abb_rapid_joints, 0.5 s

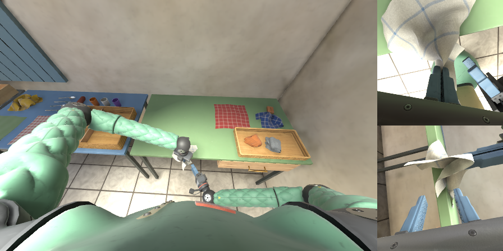R joints 19 40 -95 106 -82 -60 26, 436 -30 795, 89 46 -8, 7 3 100, 46. L joints 66 31 -114 118 52 -70 69, 470 33 855, 0 0 -100, -50 -87 0, 2. Torso joints 916. Base. Head 0 52. Camera 136 -1 1667, 61 0 -79, 0 -100 0
T_ROB_R: MoveAbsJ [18.9,40.3,-94.9,106.1,-82.0,-60.4,25.6], vmax, fine, tool0;
T_ROB_R: g_MoveTo 46.5;
T_ROB_L: MoveAbsJ [65.9,31.4,-114.4,118.4,51.8,-70.4,68.9], vmax, fine, tool0;
T_ROB_L: g_MoveTo 1.9;
Set_torso [915.7];
Set_base [0.0,0.0,0.0];
Set_head [0.0,52.1];

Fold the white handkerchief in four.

T_ROB_R: MoveAbsJ [21.4,39.0,-94.8,104.2,-82.4,-56.7,27.2], vmax, fine, tool0;
T_ROB_R: g_MoveTo 42.4;
T_ROB_L: MoveAbsJ [65.9,31.3,-114.4,118.4,51.7,-70.3,68.9], vmax, fine, tool0;
T_ROB_L: g_MoveTo 0.4;
Set_base [-0.2,0.2,0.0];
Set_head [0.2,52.0];
